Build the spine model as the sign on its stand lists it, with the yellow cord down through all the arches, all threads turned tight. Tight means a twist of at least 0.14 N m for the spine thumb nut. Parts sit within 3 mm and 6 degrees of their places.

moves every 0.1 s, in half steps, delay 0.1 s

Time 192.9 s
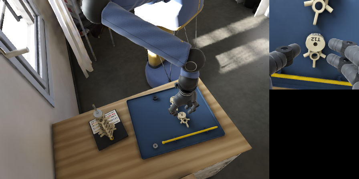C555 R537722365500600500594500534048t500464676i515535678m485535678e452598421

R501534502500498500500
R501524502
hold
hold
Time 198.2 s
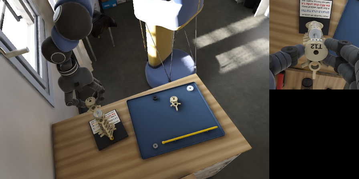C555 R438650343502600501589498545032t500473676i515527678m485528678e450550456

R500512506
R499504504
hold
hold
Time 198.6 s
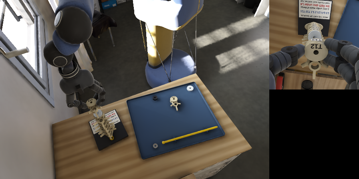C555 R437652343502600501589498545032t500473676i515527678m485528678e449551456

hold
R500506506498500499500
R498516507493500498500
R497518505
R499514504498500499500
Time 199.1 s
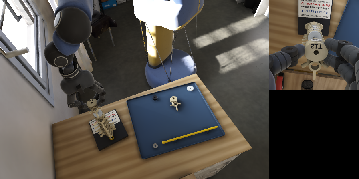C555 R437654343503600498589498545031t500473676i515527678m485528678e444553459

hold
hold
R499496504
R499496504
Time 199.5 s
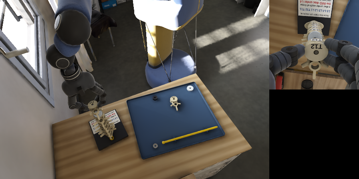C555 R437656343503600498589498545031t500473676i515527678m485528678e443554459

R499498504
R501512502502500501500
R501530502505500503500
R502544501505500503500
R501546502
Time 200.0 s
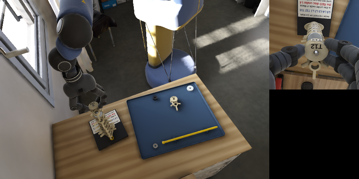C555 R438661343502600500589498545031t500473676i515527678m485528678e444556456

R501536502
R499520504
R501508504500500500500t500513496i500487496
hold
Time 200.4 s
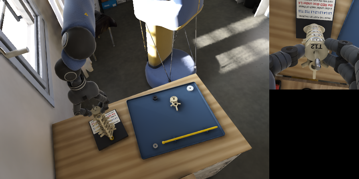C555 R438669343502600501589498545032t500473676i515527678m485528678e442559455

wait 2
Rt500507498i500494498m500494498
Rt500501500i500500501m500500501
Rt500499500i500502500m500502500
Rt500497500i500503500m500503500
Rt500496500i500503500m500504500
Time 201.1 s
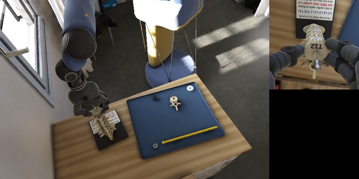C555 R438669343502600501589498545036t500471676i515529678m485530678e442559455

Ri500503500m500503500
Rt500497500m500501500
R499496504t500498500i500502500
R498486509t500498500
R496470516
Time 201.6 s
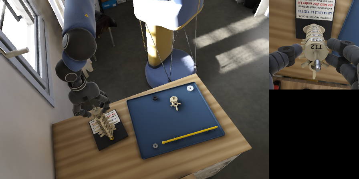C555 R438669343502600501589498545043t500467676i515532678m485532678e442559455

R487464535
R470470562
R469482577
R487492574
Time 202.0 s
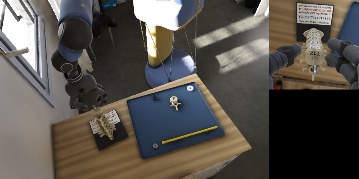C555 R433663353501600501589498545044t500466677i515533678m485532678e437554467

R525510561500502500500t500508500i500491500m500492500
R568528550t500502500i500498500m500499500
R595542544502504501500t500507499i500494499m500495499
R608546545t500505500i500494500m500495500
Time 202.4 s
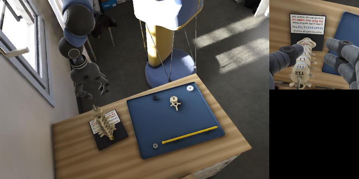C555 R442667365501600500590499544036t500470677i515528678m485529678e430555475

R612546546500504500500i500495500m500495500
R613546548500504500500t500504500i500495500m500496500
R613546548501504498500t500501500i500498500m500499500
R613548548501504498500t500507498i500494498m500495499
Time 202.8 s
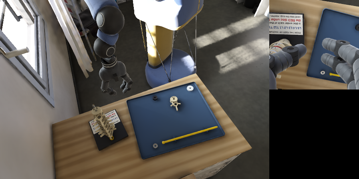C555 R467678375500600500591500541025t500476676i515522678m485524678e426561474

R610548546499504498500t500502500i500499500m500497500
R612546546499504498500t500504499i500497499m500497499
R613546548501504498500t500498501i500501501m500500501
R613548548502504499500
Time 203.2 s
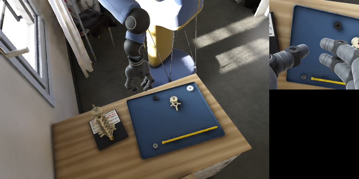C555 R492689385500600500593500538018t500480676i515520677m485521677e426568465

R611548548500504500500
R613548548499504498500i500501500
R613546548499504498500e528558422
R610548546501504498500e535566416
